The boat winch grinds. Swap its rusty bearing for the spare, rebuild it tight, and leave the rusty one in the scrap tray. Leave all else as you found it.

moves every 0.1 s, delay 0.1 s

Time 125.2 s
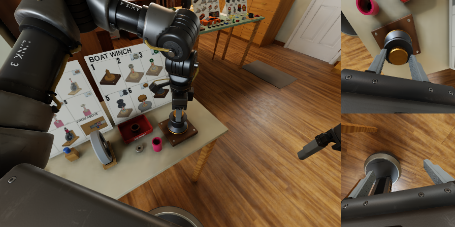C548 R603591287500600500595500469110e646516245 L507602340500600501485499599051e449513341 E518548

L500500500499455500500e501494497
L500500500499476500500
L499500500500493500500
hold
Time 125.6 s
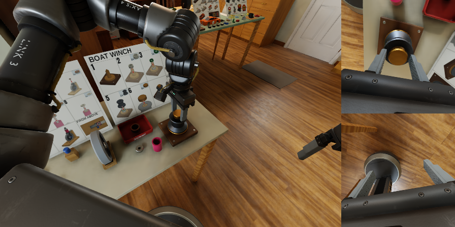C548 R603591287500600500595500469110e646516244 L507602341500600500447500585051e449512341 E518548

L500500500
L500500500500500500460
L500500499500500500460
L500500500500500500460
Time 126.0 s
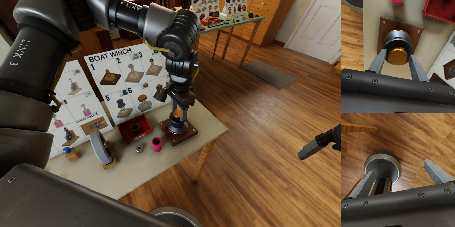C548 R603591287500600500595500469110e646516244 L507602340500600500447500585041e449512341 E518548

L500500500500500500460
L500500500500504500500
L500500500500522500500
L500500500500541500500e501493496
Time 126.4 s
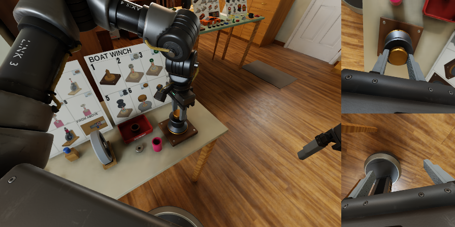C548 R603591287500600500595500469110e646516244 L507602340500600500456500590041e449511340 E518548

L500500500500554500500
L500500500500557500500
L500500500500557500500e502492496
L500500499500557500500
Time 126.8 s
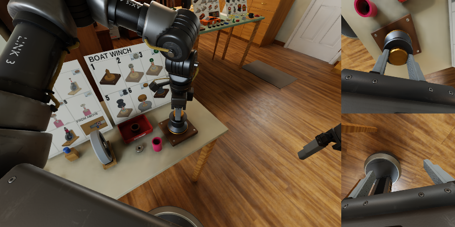C548 R603590287500600500595500469110e646515244 L507602341500600500528500596041e450508339 E518548

L500500499500557500500
L500500499500556500500e502492495
L500500499500557500500
L500500499500557500500
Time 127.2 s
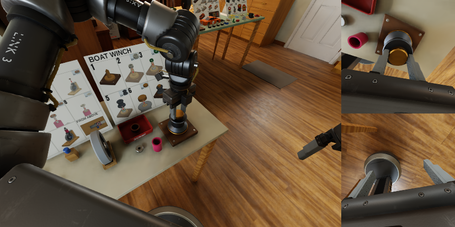C548 R603591287500600500595500469110e646516244 L507602341500600500587500549041e451505337 E518548

L500500499500558500500e503492495
L500500499500557500500
L500500499500557500500
L499500499500557500500e503492494
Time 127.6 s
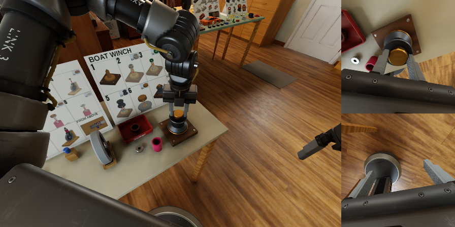C548 R603591287500600500595500469110e646516244 L507602341500600500596500473041e452503335 E518548

L499500499500557500500
L499500499500556500500
L499500499500556500500e504492494
L499500499500556500500
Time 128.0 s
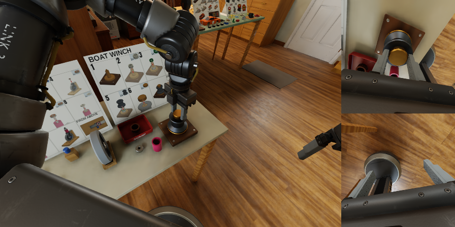C548 R603591287500600500595500469110e646516244 L507602340500600500551500414041e453499333 E518548

L499500499500557500500e501499499
L499500499500557501500
L499500499500557501500
L499500499500557500500e501500500
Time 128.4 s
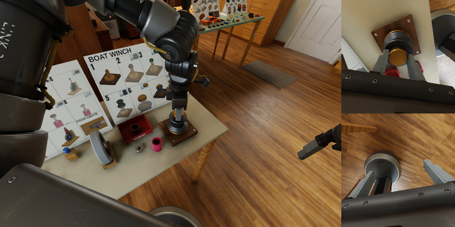C548 R603591287500600500595500469110e646516244 L507602340500600500475500403041e454498332 E518548

L499500500500556500500e498503503
L499500500500557500500
L499500500500557500500e500501501
L499500500500553500500e499503502
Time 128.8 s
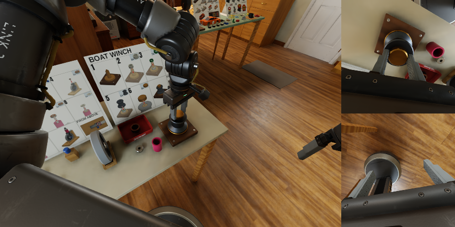C548 R603591287500600500595500469110e646516244 L507602340500600500415500448041e454499332 E518548

L499500500500535500500
hold
L499500500500503500500
hold
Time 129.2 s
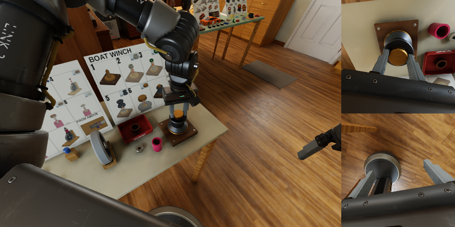C548 R603591287500600500595500469110e646516244 L507602340500600500403500477041e454499333 E518548

hold
L499500500500500500510
hold
hold
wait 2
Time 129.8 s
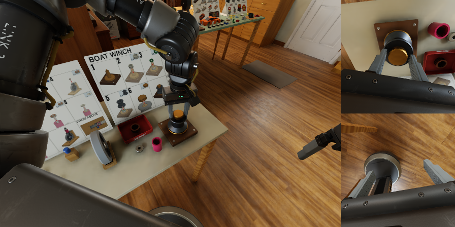C548 R603591287500600500595500469110e646516244 L507602340500600500403500477051e454499333 E518548

hold
L500499500500488500500
L500499500500467500500
L500500500500450500500
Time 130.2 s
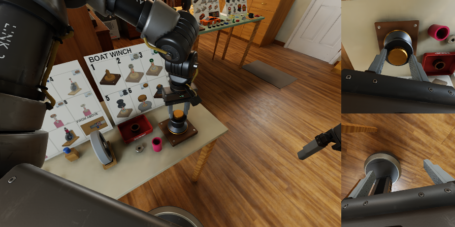C548 R603591287500600500595500469110e646516244 L507602340500600500409500459051e453500333 E518548

L500501500500444500500
L500501500500443500500
L500500500500442500500e498506504
L500500500500442500500
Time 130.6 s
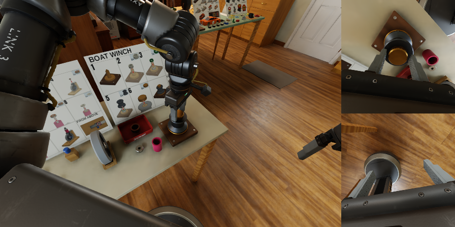C548 R603591287500600500595500469110e646516244 L507603340500600500463500407051e452504336 E518548

L500499500500442500500
L500500500500443500500
L500500500500443500500
L500500500500443500500e498507504
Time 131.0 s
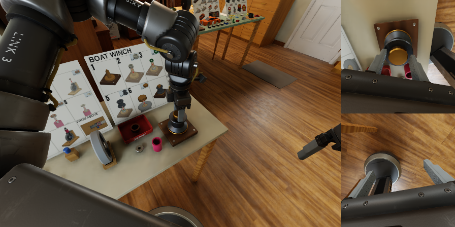C548 R603591287500600500595500469110e646516244 L507602340500600500540500408051e450507338 E518548

L500500500500442500500
L500500499500442500500
L500500499500442500500e498507504
L500500500500443500500
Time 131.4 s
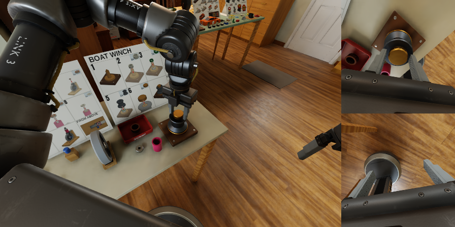C548 R603591287500600500595500469110e646516244 L507602340501600500593499463051e449510340 E518548

L499500500500442500500
L500500500500442500500e499506503
L500500500500442500500
L500500500499443500500
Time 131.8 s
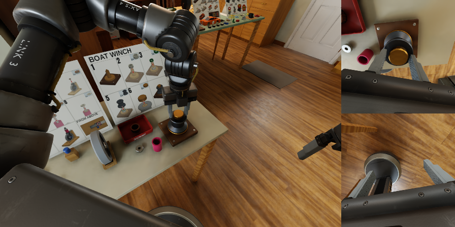C548 R603591287500600500595500469110e646516244 L507602340501600501592499540051e449512341 E518548

L500500500499442500500e500500500
L500500500500442500500e502495497
L500499500500442500500
L500500499500442500500
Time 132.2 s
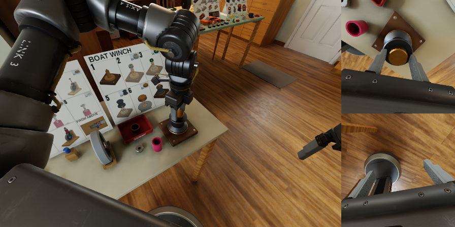C548 R603590287500600500595500469110e646516244 L507602340500600500536499593051e449512341 E518548

L499500500500443500500e501498499
L499500500500443500500e502493497
L500499500500443500500
L500500499499454500500
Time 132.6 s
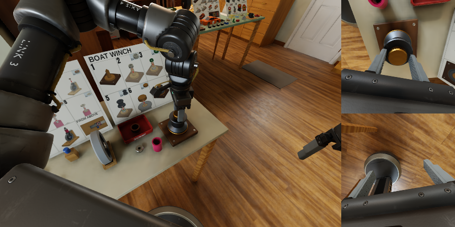C548 R603591288500600500595500469110e646516244 L507602340500600501460499592051e449512341 E518548

L500501500499475500500
L500500500500492500500
hold
hold
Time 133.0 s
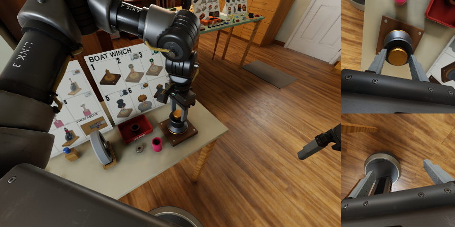C548 R603591287500600500595500469110e646516244 L507602340500600500440500580051e449514341 E518548

L500500500500500500460
L499500501500500500460
L499500500500500500460
L500500500500501500490
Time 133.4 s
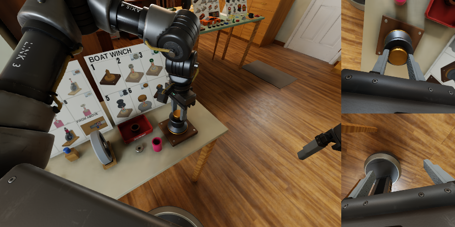C548 R603591287500600500595500469110e646516244 L507602340500600501440499580041e449513341 E518548

L500500500500504500490
L500500500500522500490e501496498
L500500500500541500500
L500500500500553500500e501492496
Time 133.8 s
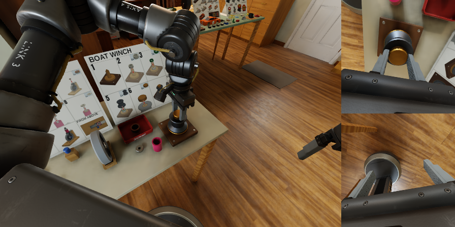C548 R603591287500600500595500469110e646516244 L507602340500600500464500593041e449512341 E518548

L500500500500557500500
L500500500500557500500
L500500500500557500500e502491495
L500500499500557500500
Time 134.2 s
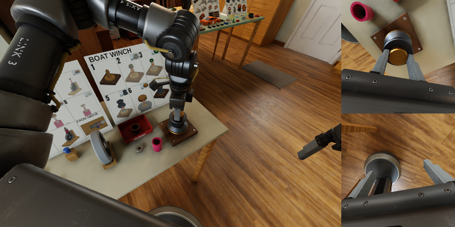C548 R603591287500600500595500469110e646516244 L507602341500600500540500592041e450509339 E518548

L500500499500557500500
L500500499500557500500
L500500499500557500500e503491495
L500500499500557500500
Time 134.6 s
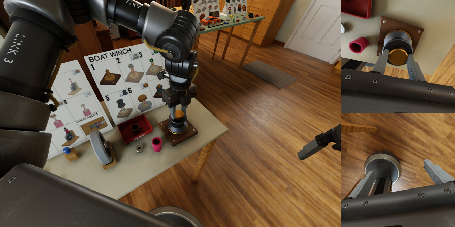C548 R603591287500600500595500469110e646516244 L507602340500600500593500538041e450507338 E518548

L500500499500556500500
L499500499500556500500
L499500499500557500500e504491494
L499500499500557500500
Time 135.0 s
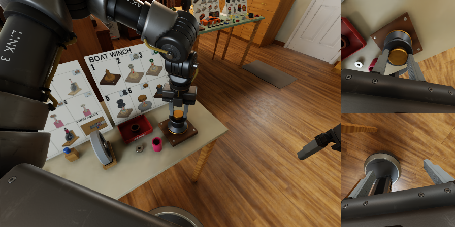C548 R603591287500600500595500469110e646516244 L507603340500600500593500462041e451504336 E518548

L499500499500557500500
L499500499500557500500
L499500499500557500500e505491493
L499500499500557500500
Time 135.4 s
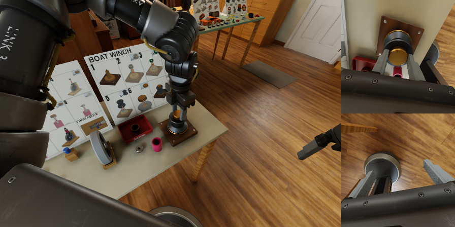C548 R603591287500600500595500469110e646516244 L507603340500600500540500408041e453501334 E518548

L499500499500557500500
L499500499500556500500e501500499
L499500499500556500500
L499500500500557500500
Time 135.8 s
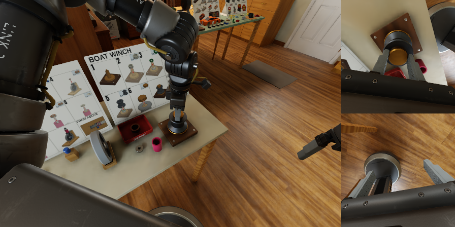C548 R603591287500600500595500469110e646516244 L507602340500600500464500407041e454499332 E518548

L499500500500557500500e501500500
L499500500501557500500e499503502
L499500500501554500500
L499500500500536500500
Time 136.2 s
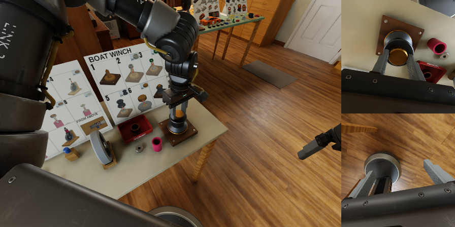C548 R603591287500600500595500469110e646516244 L507602340500600500410500456041e454499332 E518548

hold
L499500499500505500490
L499500499500502500490
L499500499500501500490
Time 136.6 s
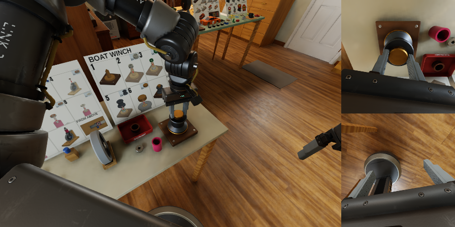C548 R603591287500600500595500469110e646516244 L507603340500600500405500469042e454499332 E518548

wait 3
L499500499500501501516
hold
hold
L500500500
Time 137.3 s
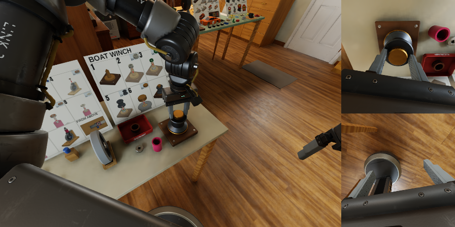C548 R603591287500600500595500469110e646516244 L507603340500600500405500469058e454499332 E518548

hold
hold
L500493500
L500482500
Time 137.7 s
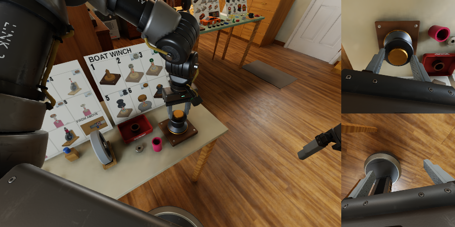C548 R603591287500600500595500469110e646516244 L507602340499600500405499470058e454498332 E518548

L493469498
L481460494
L469460490
L460466488
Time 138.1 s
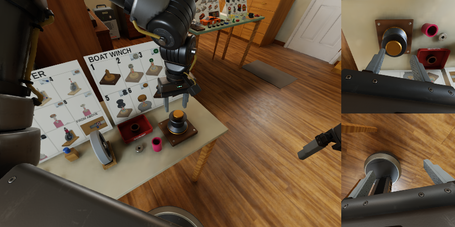C548 R603591287500600500595500469110e645516244 L501588339500600501405500469058e445490326 E518548

L463477489
L472485492e470489488
L484492495e484493492
Le493496496
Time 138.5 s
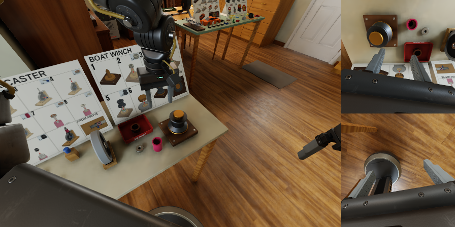C548 R603590287500600500595500469110e646516244 L490581335500600500405500470058e433485321 E518548

hold
hold
hold
hold
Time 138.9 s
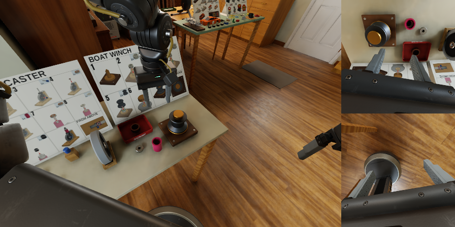C548 R603591287500600500595500469110e646516244 L489581335500600500405500470058e432485321 E518548

hold
hold
hold
hold
